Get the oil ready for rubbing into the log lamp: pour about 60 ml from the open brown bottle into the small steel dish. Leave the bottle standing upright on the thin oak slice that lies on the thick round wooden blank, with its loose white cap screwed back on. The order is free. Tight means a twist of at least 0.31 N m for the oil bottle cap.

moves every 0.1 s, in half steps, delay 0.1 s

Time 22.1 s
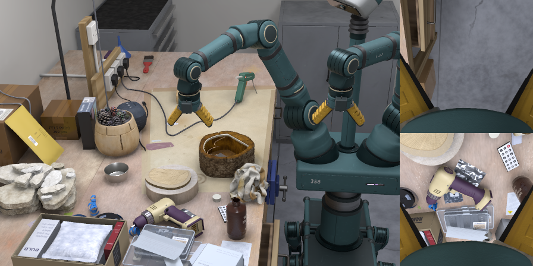C530 R482729665500600500599500485087e544675722 L593711625500600500599500485087e659674677

hold
R504502497502498501500 L500500500502498501500
R505504494505496503500 L503500499505496503500
R515508485510492507500 L504498497511492506500
R524514476514486512500 L506498497515488510500
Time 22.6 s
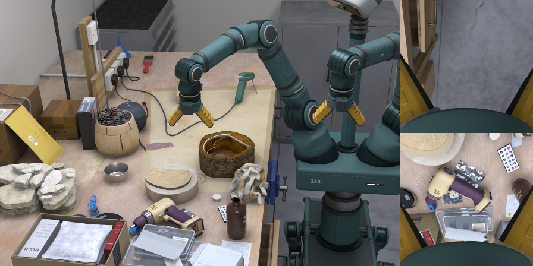C530 R483729664498600502599502486087e544675722 L593711625499600503599502487087e659674676

R530518468519480515500 L509498496520484513500
R534522466523478516500 L512496495524480515500
R538524461527476518500 L510496494526478516500
R538522461527476518500 L510496494527478517500
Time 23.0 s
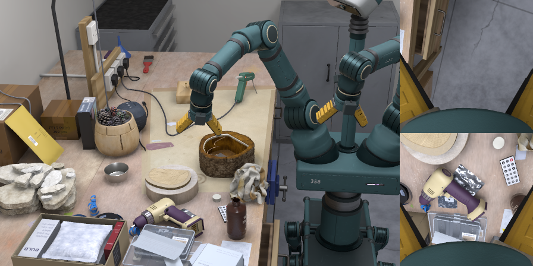C530 R489734658486598516599514502087e544675719 L595710624488598516599512500087e661675674

R538522461527476518500 L511496497527478517500
R540524462527474518500 L511496497527478517500
R537524463527476518500 L509498496528480515500
R537522463527476518500 L510498494528480515500
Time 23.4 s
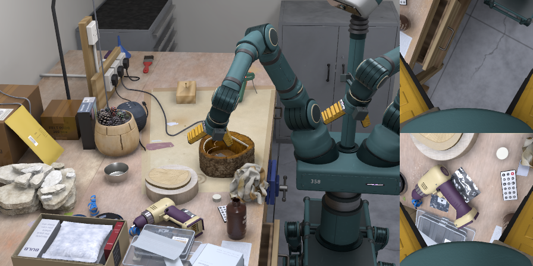C530 R498738650469590530594524523087e544676713 L597709623473591532596522519087e665676671

R537524463525476517500 L510496494526478516500
R538524461525474517500 L509496496527478517500
R537522463524476519500 L508496497527478517500
R535522462526476520500 L506498497527478517500
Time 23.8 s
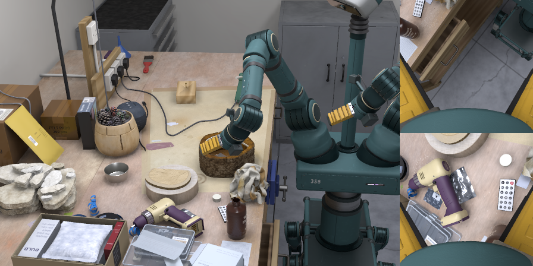C530 R506743642452579538585530544087e543678703 L599708622457579544589526538087e669677669

R538524461527476518500 L504498497526478516500
R540524462527476518500 L501500498526478516500
R538524461527476518500 L500500500527478517500
R538524461527476518500 L500500500527478517500
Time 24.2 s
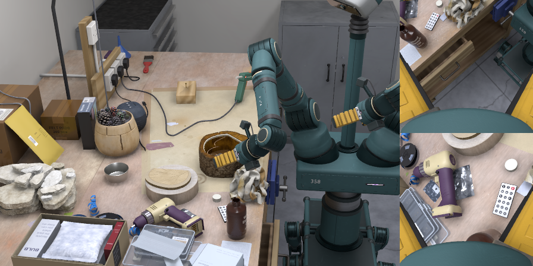C530 R513748634435564542571531563087e545682692 L600708622442565549578527557087e674677668

R537524463527476518500 L500498500527478517500
R536526465525476517500 L500498500527478517500
R534532466525476517500 L500500500527478517500
R531538467526474520500 L500500500526478516500
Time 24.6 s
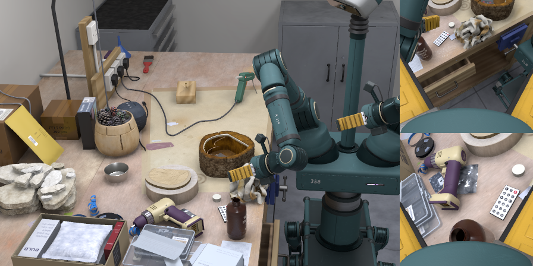C530 R521753626421547540555526580087e548687680 L599708622427547550564523573087e678677669

R530540468526474520500 L500500500526480516500
R531542471527476518500e531532444 L500498500527478517500
R529542470527476518500e548528446 L500500500527478517500
R530544468527476518500e557528446 L500500500526478516500
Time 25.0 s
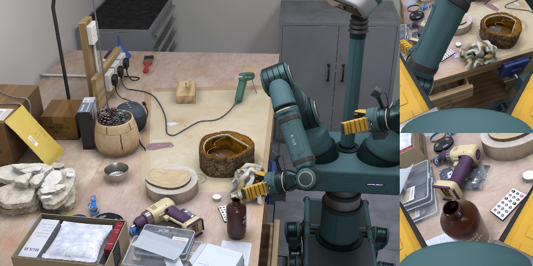C530 R528762620409528532537515592087e553693669 L599708622415528545550514586087e683676671

R528540472523476516500e554528453 L500500500524480515500
R526536475521478516500e551526459 L500498500522482514500
R519528481516484513500e541520469 L500500500517486511500
R514518487511490508500 L500500500512490506500
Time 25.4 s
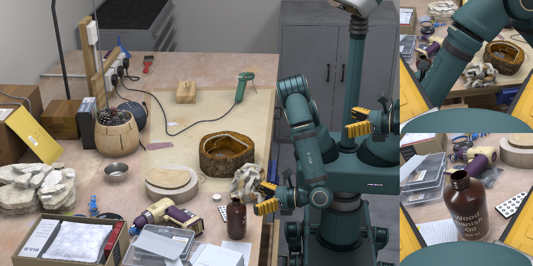C530 R533770614403512520520503598087e564699658 L599708622407512536536503593087e686676673

R506510492507494504500
hold
L500500500500500500500
hold
hold
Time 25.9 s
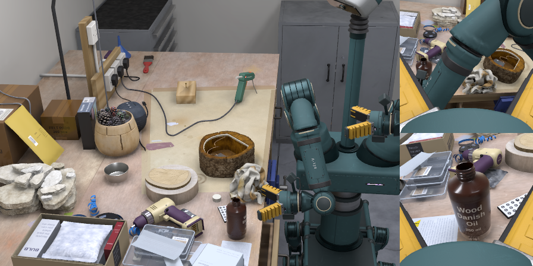C530 R534771613402509516517499599087e568702656 L599708622406509533533500594087e687675674

R495508502
R489522503
R476542503
R461564505
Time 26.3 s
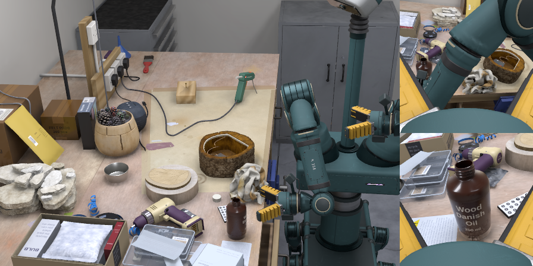C530 R533773613402509517517500599087e567703655 L599708622406509533533500594087e687675674

R449568507
R443556509
R443532509
R444516512
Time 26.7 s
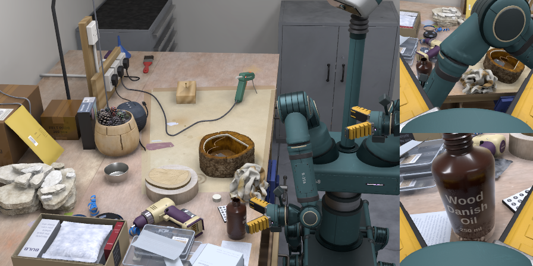C530 R524786614402508517517500599087e564710651 L599708622406509533533500594087e687675674

R452506509
R465502507
R483500502
L500500500
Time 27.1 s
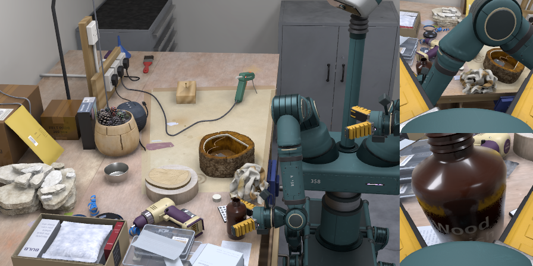C530 R514788616402509517517500599087e559711651 L599708622406509533533500594087e687675674

R500500500
R500500500498500499460
R500500500498500499460
R500500500500500500460
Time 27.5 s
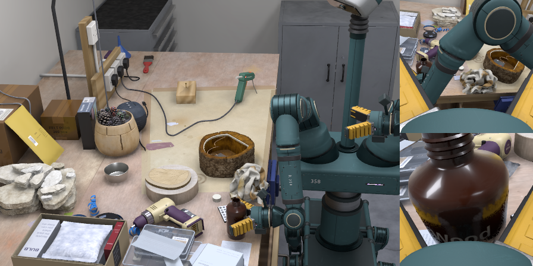C530 R513788616402509517517500599087e559711651 L599708622406509533533500594087e687675674

hold
hold
R500500500500500500460
R500500500500500500490
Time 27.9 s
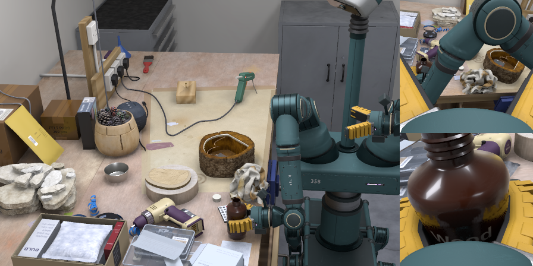C530 R513788616402509517517500599059e559711651 L599708622406509533533500594087e687675674

R500500500500500500490
R500500500500500500490
hold
hold
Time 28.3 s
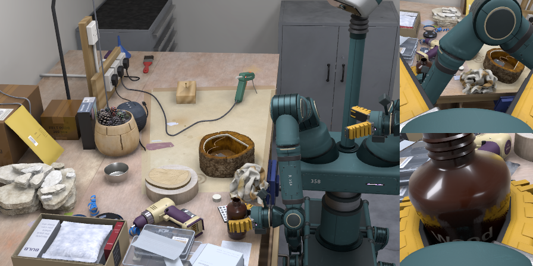C530 R513788616402509517517500599058e559711651 L599708622406509533533500594087e687675674

hold
hold
R500492500
R499482502
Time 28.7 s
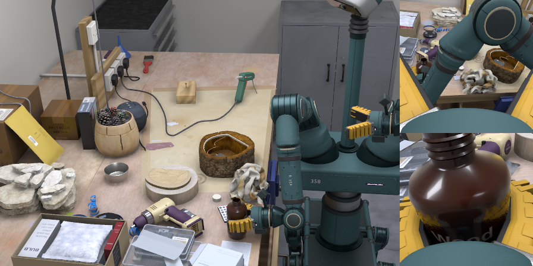C530 R513788616402509517517500599058e559711651 L599708622406509533533500594087e687675674

R490464506
R479448514
R463432524e478448547
R451426533500502500500e471446555
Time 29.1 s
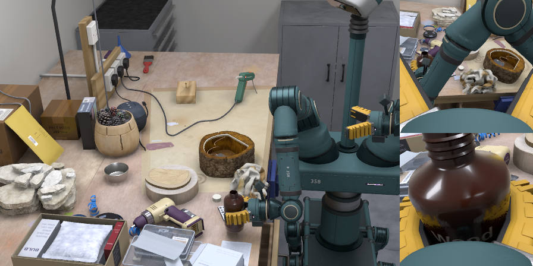C530 R510780618402509516516500599058e558706655 L599708622406509533533500594087e687675674

R435432543500508500500e469452556
R428448548500516500500e470468545
R418464554500522500500
R413476559500528500500
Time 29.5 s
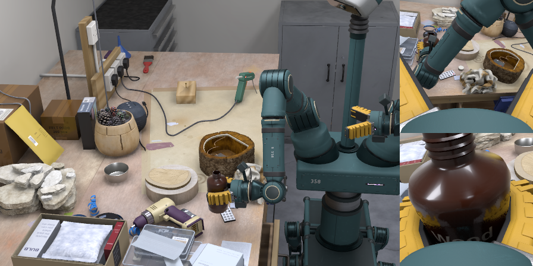C530 R496767627403509524524500597058e552696666 L599708622406509533533500594087e687675674

R410484561500532500500
R408486560500534500500
R407488562500534500500
R406488564499532502500
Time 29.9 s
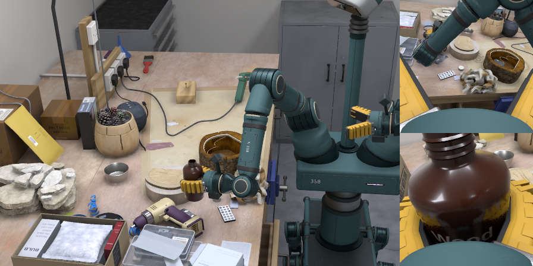C530 R477764639411509546546500589058e544697670 L599708622406509533533500594087e687675674

R406492564495528502500
R408496560492522503500
R406502559487516504500
R406506559483510507500e456520524
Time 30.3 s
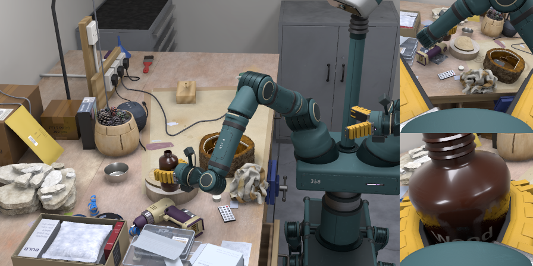C530 R457762652422510562562504578058e536701672 L599708622406509533533500594087e687675674

R406508559480506508500
R405508561477506509500 L499500502
R407510558477506509500 L492502503
R407510558477506509500 L481508501
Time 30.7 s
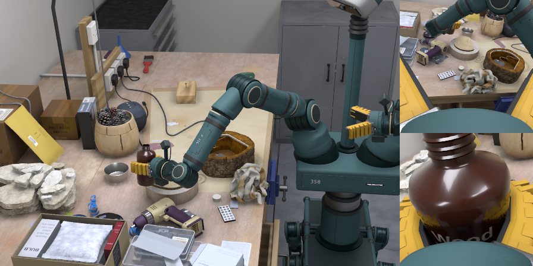C530 R437764665425515565566519572058e527706677 L599708622406509533533500594087e687676674

R405510557478506507500 L462518503
R405510557478504507500 L447524506
R404510558477504509500 L435530509
R407512558477506509500 L426534511
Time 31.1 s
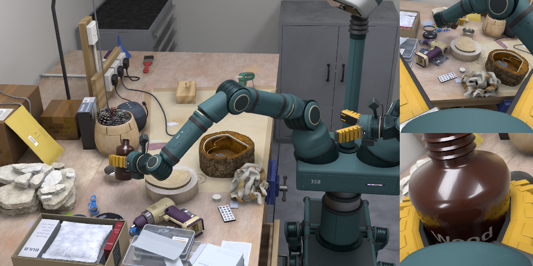C530 R417766677427521566568533565058e518713681 L591712623406509533534500594087e684677671

R414514552477506510500 L425536510
R429516542474504511500 L425536510
R452518527471500512500 L427534510
R472520515468500515500 L426534511499498502500
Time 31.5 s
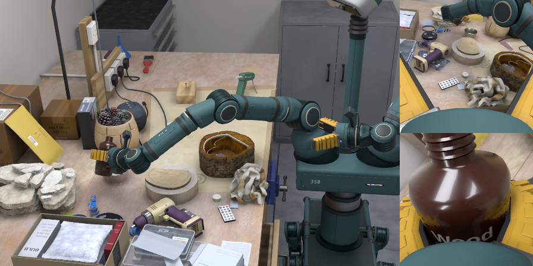C530 R401769687429527565568548555058e509724686 L575719625406509534534500594087e675679665

R487524504467500516500 L427532510
R496526500465500516500 L426536509
R501524498468500515500e500484513 L430532509
R502518501473500513500 L442528508
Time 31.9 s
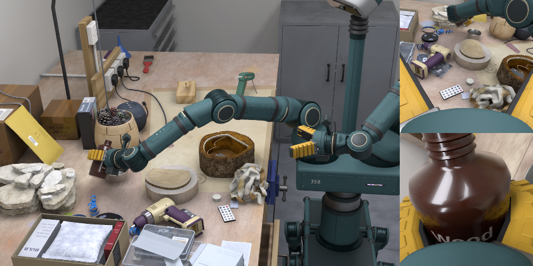C530 R398774689425533557561567541058e507725689 L559726627406509533533500594087e665684659

R501514503481500510500 L460518508
R502510501488500505500 L473512504e476506499
R501502498493500501500 L488506501
R502500501497500501500
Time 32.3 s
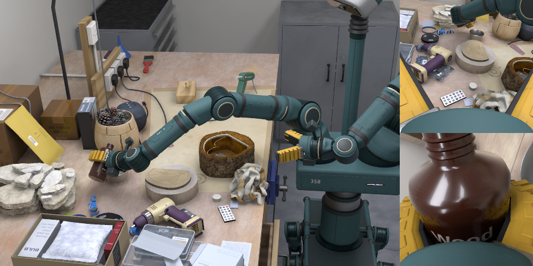C530 R398777689423536553557575532058e507723690 L551730628406509533533500594087e658687656

hold
hold
R496508495486500506500
R493516492473500513500
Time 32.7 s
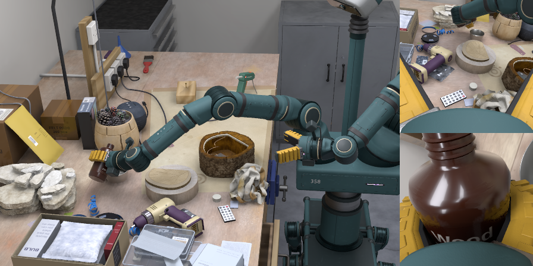C530 R398777689423536553557576531058e507723690 L551730628406509533533500594087e658687656

R493518492468500515500 L500498500
R495516493467498516500
R494512495467500516500
R496510495467500516500
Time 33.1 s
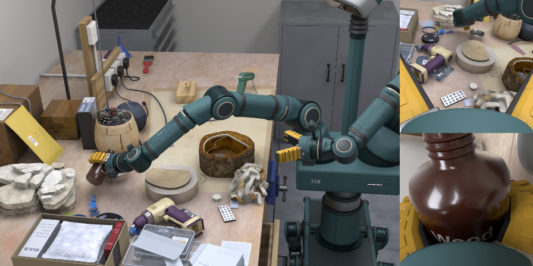C530 R397781687419538544547587512058e507723691 L551730628406509533533500594087e658687656

R497508496465500516500
R499504497467498516500
R501500498467500516500
R501498498467500516500
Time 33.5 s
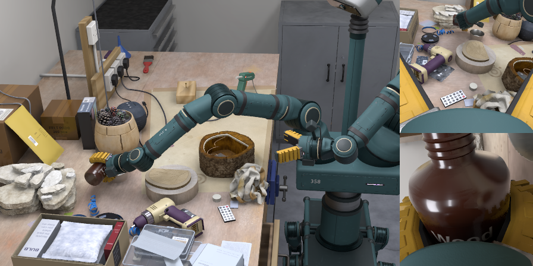C530 R396782687414538534537593490058e508721691 L551730628406509533533500594087e658687656

R499496497468500515500
R498494499470500514500
R500494500480500508500
hold
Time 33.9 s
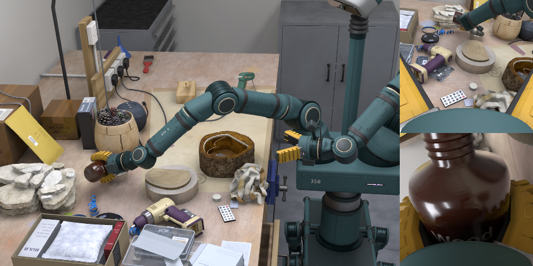C530 R396782686410535526527591469058e508719691 L551730628406509533533500594087e658687656

hold
hold
hold
R500500500502500501500
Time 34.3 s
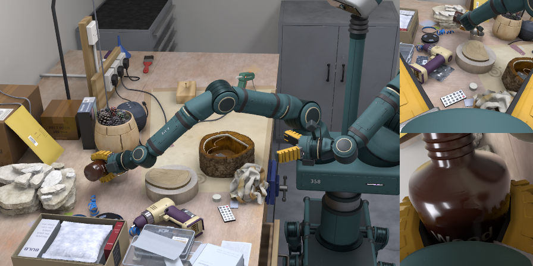C530 R396781686410536526527591468058e509718692 L551730628406509533533500594087e658687656

R500502500513500496500
R502506501526500489500
R502504501532500483500
R502502501533500484500
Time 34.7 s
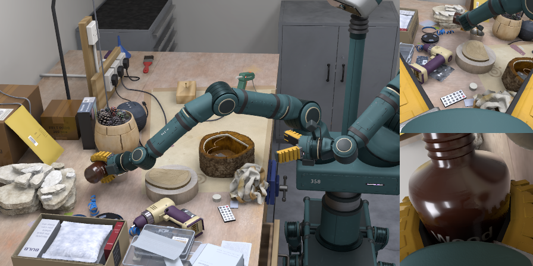C530 R396782686412537530532593479058e508719691 L551730628406509533533500594087e658687656

R501498503533500484500
R502496501533500484500
R501492503533500484500
R501490503533500484500
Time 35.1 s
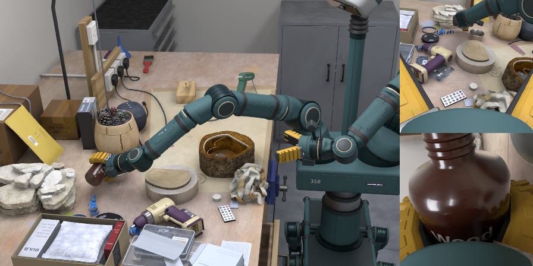C530 R396782687416539539543590501058e508722690 L551730628406509533533500594087e658687656

R502486505532500485500
R503484504532500485500
R503482506533500484500
R503480506531500484500
